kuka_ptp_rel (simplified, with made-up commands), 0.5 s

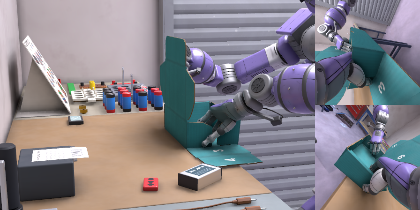R joints 84 38 -36 96 84 -82 -56, 557 -120 857, 26 6 -96, -3 100 5, 17, tips 15 32 123, 21 65 125, 4 64 125, -12 62 121. L joints 115 58 -97 121 49 -30 -21, 545 97 840, 69 1 -73, -2 100 -1, 0, tips 13 -33 125, 22 -44 123, 4 -47 122, -12 -49 121. Torso joints 311. Base. Camera 945 1240 1197, -22 -95 -21, -97 23 -1

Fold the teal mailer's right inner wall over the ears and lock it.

R: PTP_REL {A1 -1.47, A2 0.53, A3 2.22, A4 -0.96, A5 3.45, A6 0.88, A7 -3.18}
R: GRIP(0.3)
R: SET_thumb({thumb_x 1.4, thumb_y 6.8, thumb_z -2.6})
R: SET_index({index_x 0.1, index_y -4.2, index_z -1.5})
R: SET_middle({middle_x 0.2, middle_y -3.5, middle_z -2.1})
R: SET_ring({ring_x -0.7, ring_y -2.1, ring_z -0.9})
L: PTP_REL {A1 -0.01, A2 0.05, A3 -0.02, A4 0.01, A5 0.01, A6 0.05, A7 -0.02}
